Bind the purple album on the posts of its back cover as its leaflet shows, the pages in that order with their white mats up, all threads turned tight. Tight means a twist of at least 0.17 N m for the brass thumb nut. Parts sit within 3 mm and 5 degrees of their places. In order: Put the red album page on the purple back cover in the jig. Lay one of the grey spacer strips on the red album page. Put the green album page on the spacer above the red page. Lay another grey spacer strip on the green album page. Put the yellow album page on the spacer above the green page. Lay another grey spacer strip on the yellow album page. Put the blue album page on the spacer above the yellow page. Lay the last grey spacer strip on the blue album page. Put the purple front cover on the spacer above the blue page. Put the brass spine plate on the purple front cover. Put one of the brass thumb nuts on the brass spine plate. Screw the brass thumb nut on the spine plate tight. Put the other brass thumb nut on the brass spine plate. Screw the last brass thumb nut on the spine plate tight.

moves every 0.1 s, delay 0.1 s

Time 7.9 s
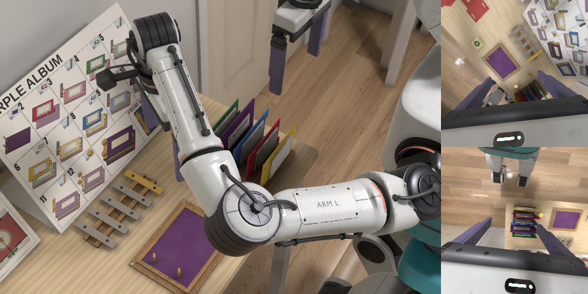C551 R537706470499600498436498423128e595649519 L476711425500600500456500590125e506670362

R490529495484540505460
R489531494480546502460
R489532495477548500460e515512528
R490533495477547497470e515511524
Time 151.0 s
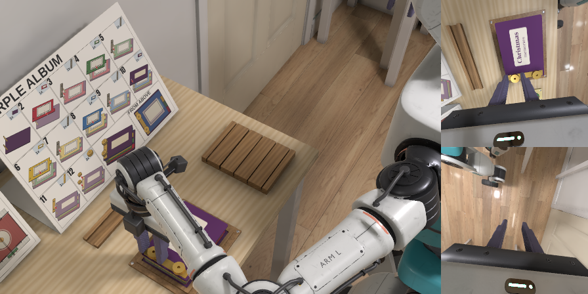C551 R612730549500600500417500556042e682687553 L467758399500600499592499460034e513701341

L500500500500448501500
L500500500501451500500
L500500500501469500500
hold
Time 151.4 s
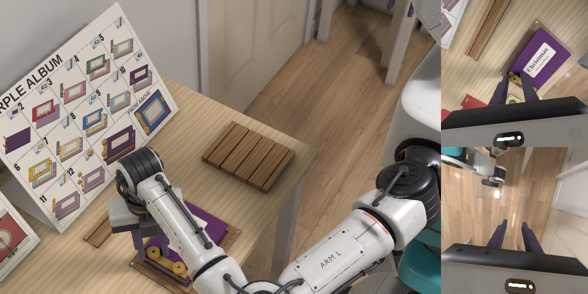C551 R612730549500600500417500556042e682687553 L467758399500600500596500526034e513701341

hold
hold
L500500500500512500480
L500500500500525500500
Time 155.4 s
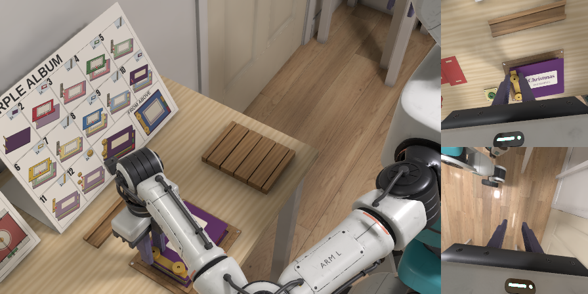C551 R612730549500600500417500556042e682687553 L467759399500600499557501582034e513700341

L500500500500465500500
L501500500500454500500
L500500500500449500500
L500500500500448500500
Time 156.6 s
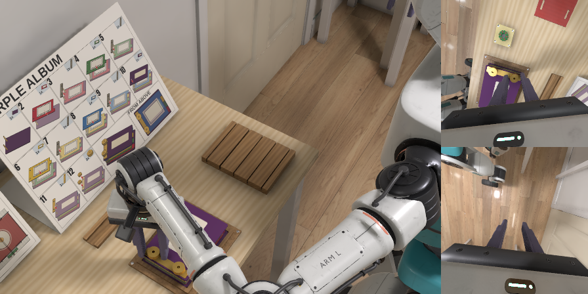C551 R612730549500600500417500556042e682687553 L467759399500600499400500495033e513701341

L500500500500448501500
L500501500500448500500
L500500500500448500500
L500500500500448500500
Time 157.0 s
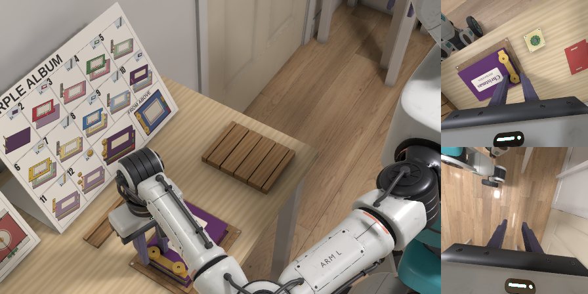C551 R612730549500600500417500556042e682687553 L467759399500600499427499432033e513700341

L500500500500448500500
L500500500501448500500
L500500500501448500500
L500500500500448500500
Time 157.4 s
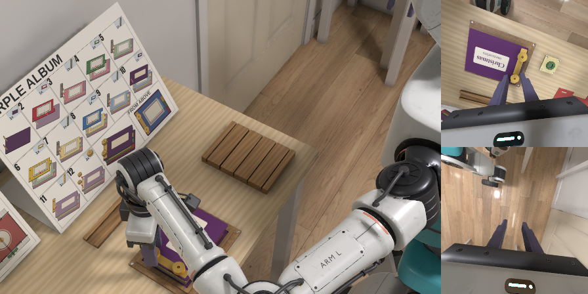C551 R612730549500600500417500556042e682687553 L467759399500600500507500400033e514701341

L500500500500448500500
L500500500500448500500
L500500500500448500500e500496499
L500500500500448500500
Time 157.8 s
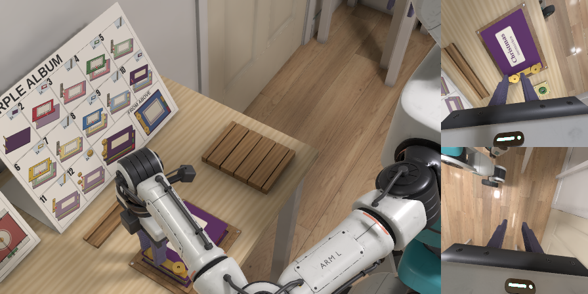C551 R612730549500600500417500556042e682687553 L467759399500600500569500428033e513701341

L500499500500448500500
L501500500500448500500
L500500500500448500500
L500500500500451501500
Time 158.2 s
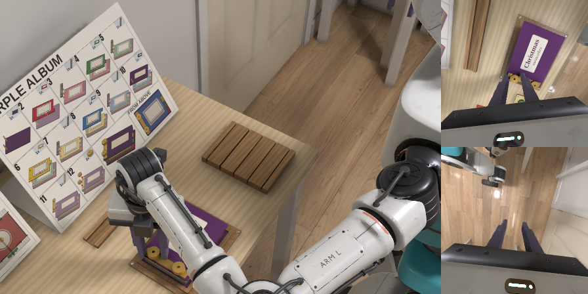C551 R612730549500600500417500556042e682687553 L467759399500600499600500499033e513701341

L500500500500470501500
L500500500500490500500
hold
hold
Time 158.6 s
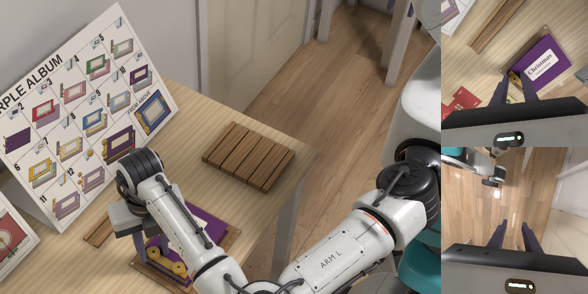C551 R612730549500600500417500556042e682687553 L467759399500600499593500536033e513701341

L500500500500512500481
L500500500500525500500
L500500500500537500500
L500500500500547500500
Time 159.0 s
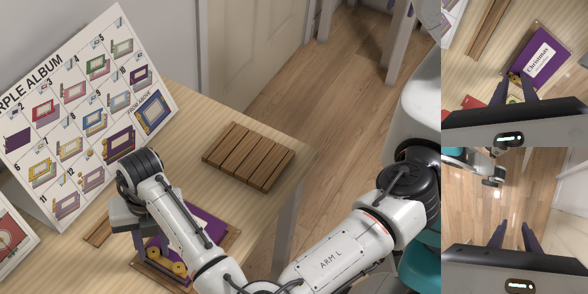C551 R612730549500600500417500556042e682687553 L467759399500600499599500511026e513701341

L500500500500551500500
L500500500500552500500
L500500500500552500500
L499500500500552499500
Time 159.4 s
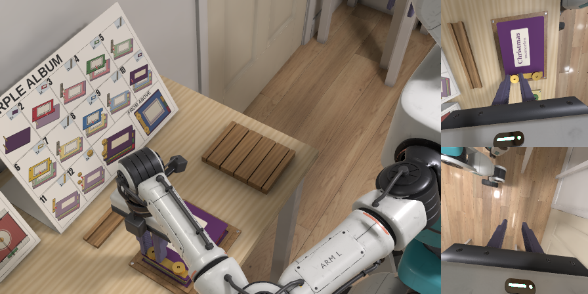C551 R612730549500600500417500556042e682687553 L467759399500600500578500438024e514701341

L499500500500552499500e499498501
L499500500500552500500
L499500500500552501500
L499500501500552500500
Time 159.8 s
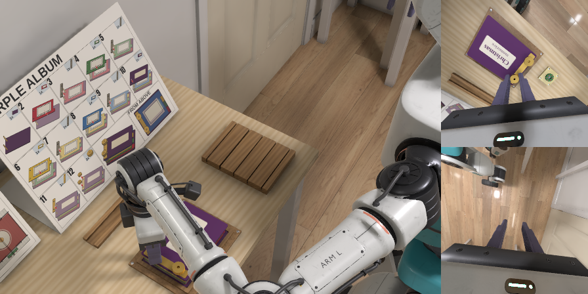C551 R612730549500600500417500556042e682686553 L467759399500600500511500401024e514701341

L499500501500552500500
L499500501500553500500
L499500501500553500500
L499500501500552500500
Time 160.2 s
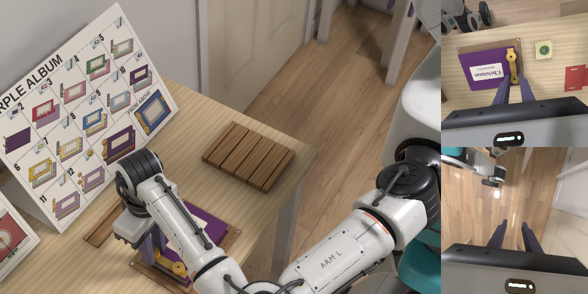C551 R612730549500600500417500556042e682686553 L467759398501600499436500423024e514701341

L499500501500552501500
L499500502501552500500e500496499
L500500502501552500500
L500500502501552500500
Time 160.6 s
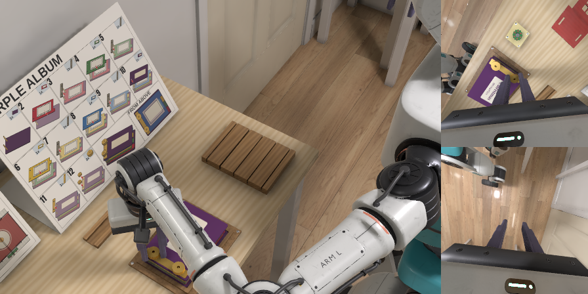C551 R612730549500600500417500556042e682687553 L467759398500600499400500491024e513701341

L500500502500552500500
L500500502500552500500
L500500502501553500500
L500500502501553499500
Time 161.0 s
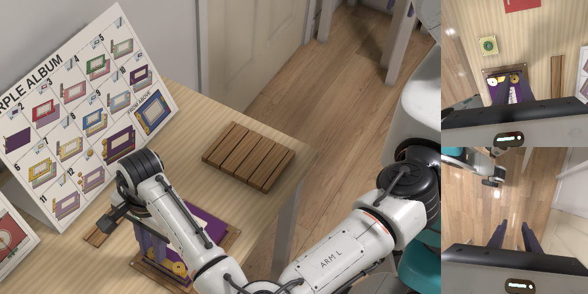C551 R612730549500600500417500556042e682687553 L467759398500600499431500572024e514701341

L501500502500552499500
L501500501500552500500
L501500501500552500500
L501500501500552499500
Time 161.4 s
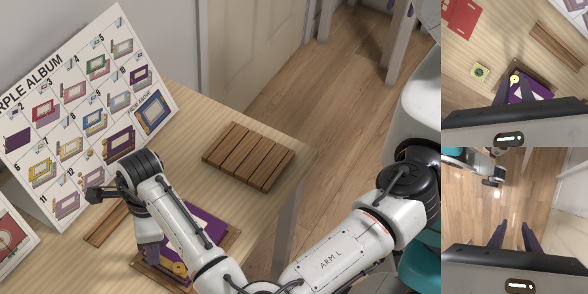C551 R612730549500600500417500556042e682687553 L467759399500600499493501600024e514701341

L501500501500553499500
L500500501500549500500e500497499
L500500501500530500500
L500500501500510500500
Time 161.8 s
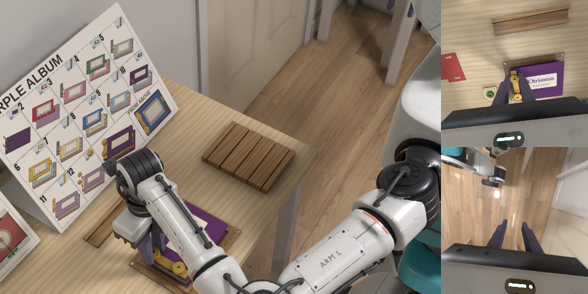C551 R612730549500600500417500556042e682687553 L467759399500600499563501578024e513700341

hold
hold
L501500500500498500510
L501500500500495500509
L500500500500488500500
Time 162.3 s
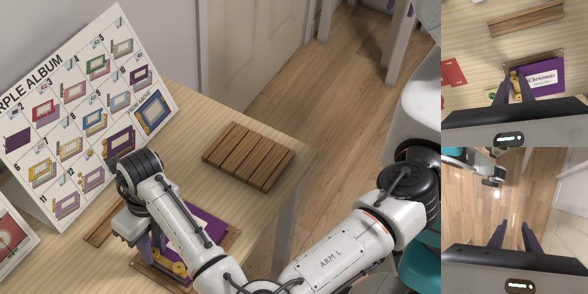C551 R612730549500600500417500556042e682687553 L467759399500600499563501577024e513700341

L500500501500478500500
L500500501500465500500
L500500500500454500500
L500500499500449500500
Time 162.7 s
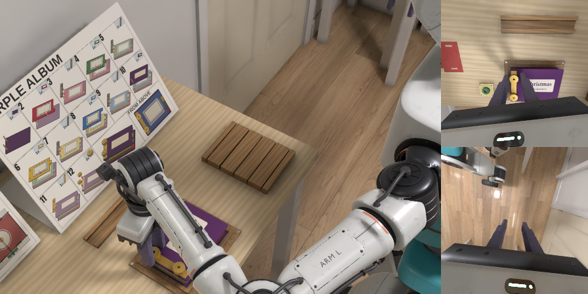C551 R612730549500600500417500556042e682687553 L467759399500600499534501594033e513701341

L500500499500448500500
L500500499500448501500
L500500500500448501500
L500500500500448500500
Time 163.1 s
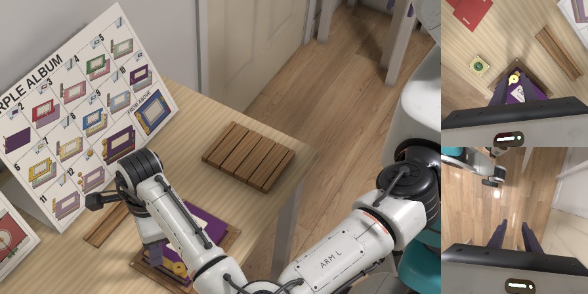C551 R612730549500600500417500556042e682687553 L467759399500600500458500591033e514701341

L500500500500448500500e500496499
L500500500500448500500
L500500500500448500500
L500501500500448500500
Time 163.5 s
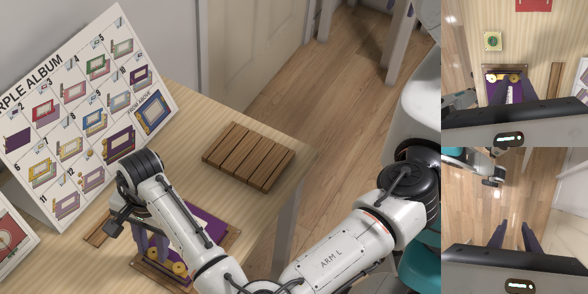C551 R612730549500600500417500556042e682687553 L467759399500600500406500534033e514700341

L500500500500448500500
L500499500500448500500
L500500500500448500500
L500500500500448500500
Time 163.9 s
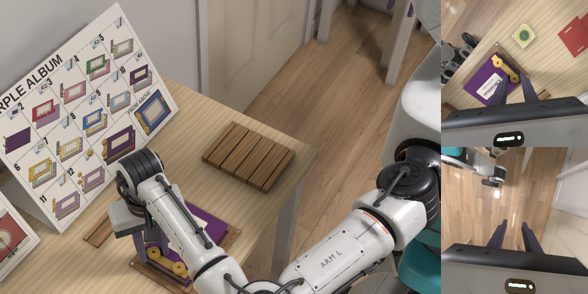C551 R612730549500600500417500556042e682687553 L467759399500600499415500448033e513701341

L500500500500448500500
L500500500500448500500
L500500500500448500500
L500500500500448500500
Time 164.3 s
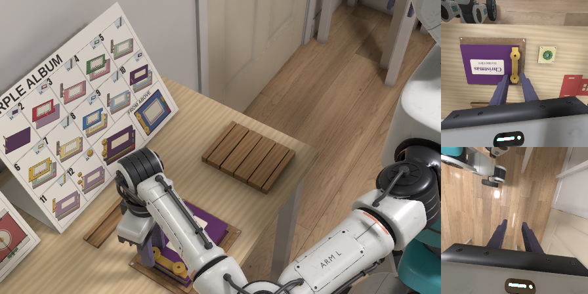C551 R612730549500600500417500556042e682687553 L467759399500600499468499405033e513701341

L500500500500448500500
L500500500500448500500e500496499
L500500500500448500500
L500500500500448501500
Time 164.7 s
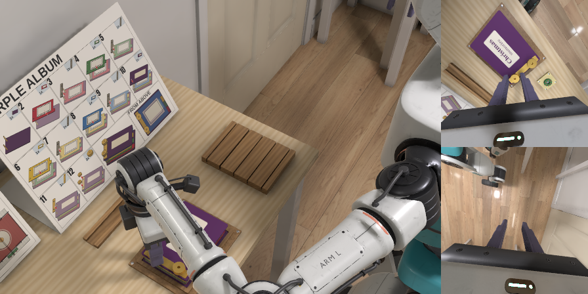C551 R612730549500600500417500556042e682687553 L467759399500600499545499411033e513701341

L500501500500448500500
L500500500500448500500
L500500500500448500500
L500500500500448501500
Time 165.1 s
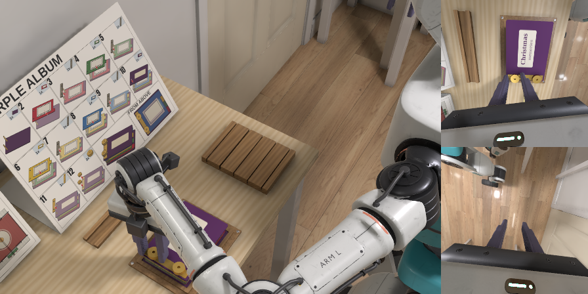C551 R612730549500600500417500556042e682687553 L467759399500600499598499479033e513701341

L500500500500452501500
L500500500500470500500
hold
hold
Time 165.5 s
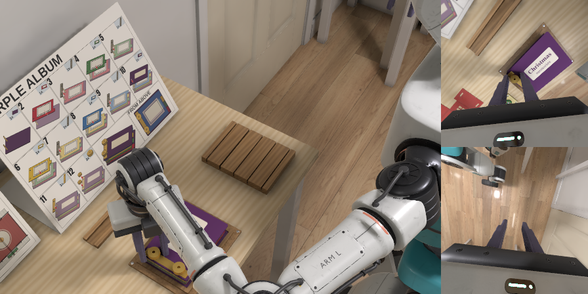C551 R612730549500600500417500556042e682687553 L467759399500600499594500534033e513701341

L500500500500500500500
hold
L500500500500502500481
L500500500500512500500
L500500500500524500500
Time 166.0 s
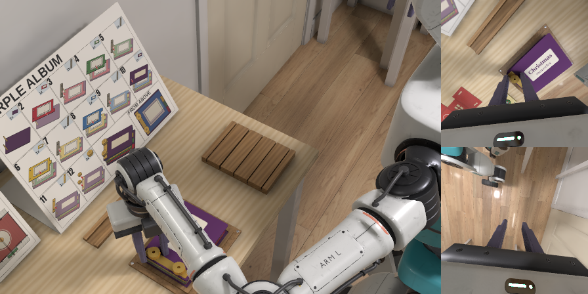C551 R612730549500600500417500556042e682687553 L467759399500600499595500532033e513701341

L500500500500538500500
L500500500500549500500
L500500500501553500500
L500500500501554500500
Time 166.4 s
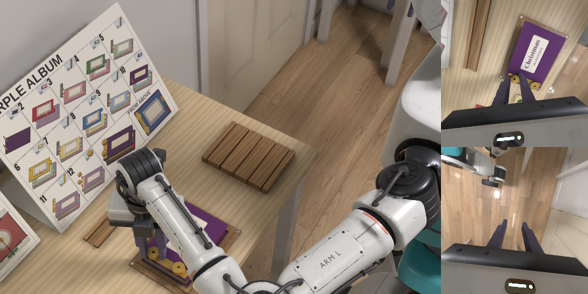C551 R612730549500600500417500556042e682687553 L467759399500600499598500481024e513701341

L500500500500555500500e500495499
L499500500500555500500
L499500500500554500500
L499500500500554500500
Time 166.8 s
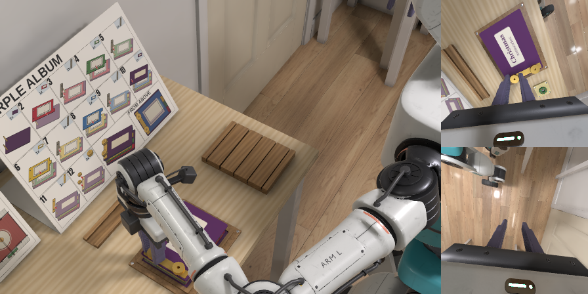C551 R612730549500600500417500556042e682687553 L467759399500600500552500415024e514700340

L499500501500554500500
L499500501500554500500
L499500501500555500500
L499500501500555500500
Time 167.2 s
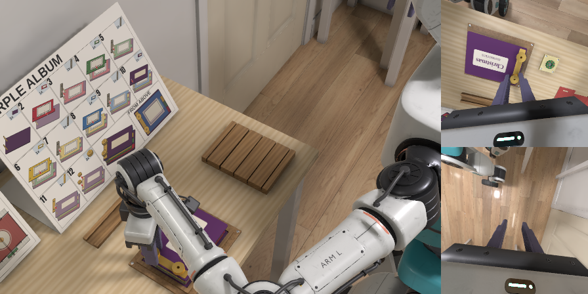C551 R612730549500600500417500556042e682687553 L467759398500600499473500404024e514701341

L499500501500554500500
L499500502500554500500
L500500502501555500500
L500500502501552500500
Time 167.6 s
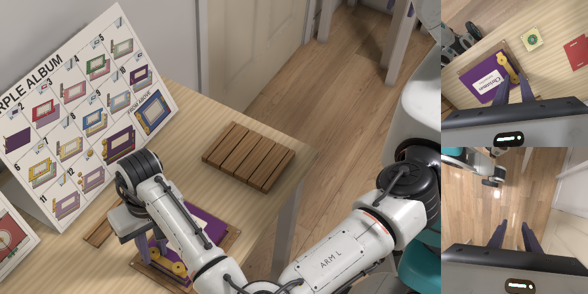C551 R612730549500600500417500556042e682687553 L467759398501600499411500455024e513701341

L500500500500495500500
hold
hold
hold
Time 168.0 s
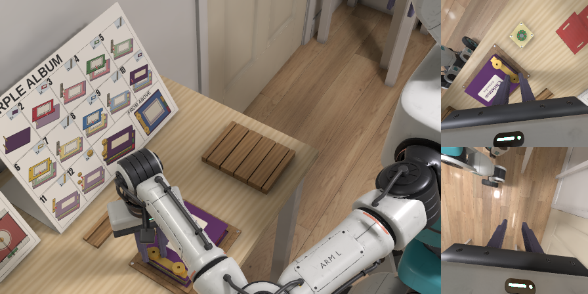C551 R612730549500600500417500556042e682687553 L467759398500600499405500470024e514701341

hold
L500500500500511500500
L500500500500520500500
L500500500500514500500
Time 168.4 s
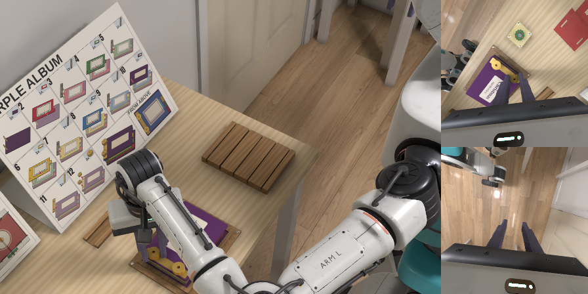C551 R612730549500600500417500556042e682687553 L467759398500600499402500481024e514701341

L500500500500505500500
hold
hold
L500500500500511500500
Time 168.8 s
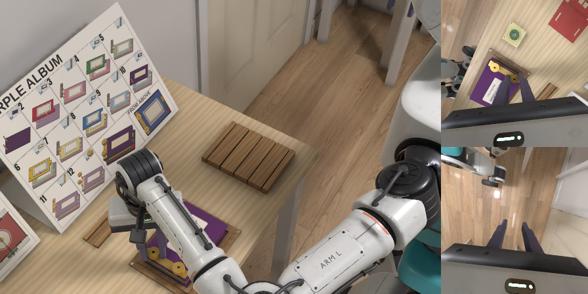C551 R612730549500600500417500556042e682687553 L467759398500600499401500489024e514701341

L500500500500520500500
L500500500500514500500
L500500500500505500500
hold
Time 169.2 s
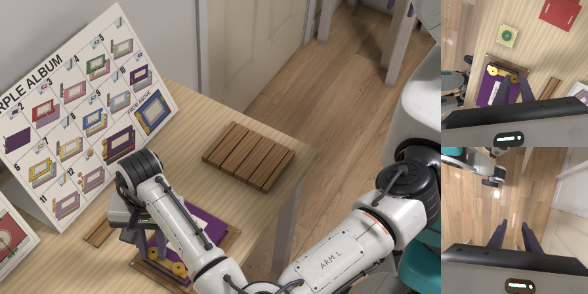C551 R612730549500600500417500556042e682687553 L467759398500600499400500508024e514701341

hold
L500500500500511500500
L500500500500520499500
L500500500500514499500
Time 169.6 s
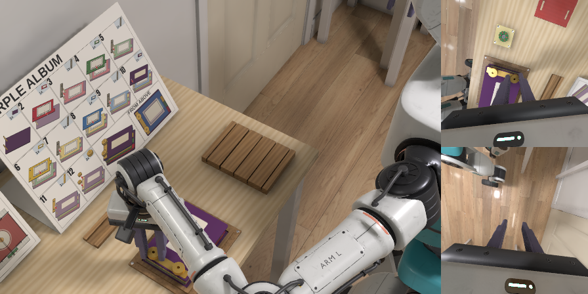C551 R612730549500600500417500556042e682687553 L467759398500600499402500519024e514701341

L500500500500505500500
hold
hold
L500500500500512500500
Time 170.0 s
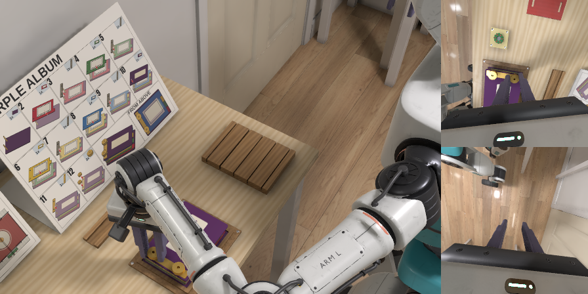C551 R612730549500600500417500556042e682687553 L467759398501600499404501527024e513702341

L500500500500525500500
L500500500500538500500
L500500500500544499500
L501500500500530499500
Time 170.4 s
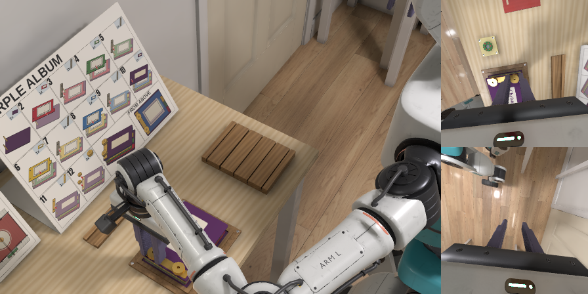C551 R612730549500600500417500556042e682687553 L467759398500600499424501565024e513702341

L501500500500512500500
hold
hold
L501500500500511499500
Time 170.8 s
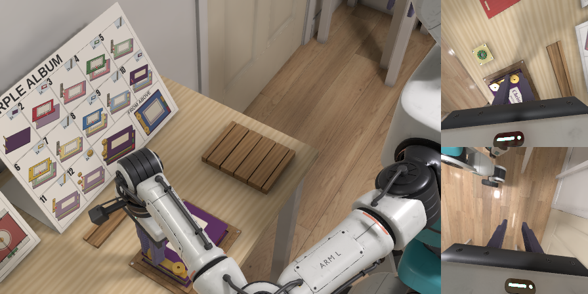C551 R612730549500600500417500556042e682687553 L467759398500600499437501577024e513702341

L501500500500520499500
L500500500500514500500
L500500499500505500500
hold
